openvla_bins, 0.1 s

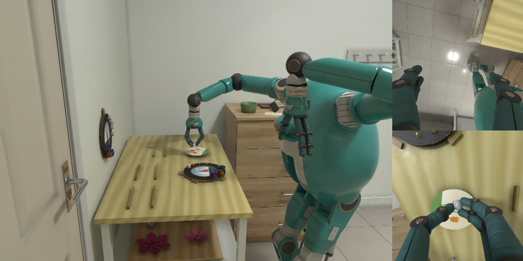R -10 69 1683, 0 96 29, -100 -2 6, 7, tips 0 -14 145, 12 12 147, -12 7 146. L 294 38 950, 1 96 28, -22 -27 94, 126, tips 0 75 145, 12 -74 147, -12 -74 147. Base. Camera 619, 0 -96 -28

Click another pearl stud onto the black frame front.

128 134 109 127 153 137 0 128 128 128 128 128 128 128 128 128 128 128 128 128 128 128 255 128 128 128 128 128 128 128 128 128 128 128 128
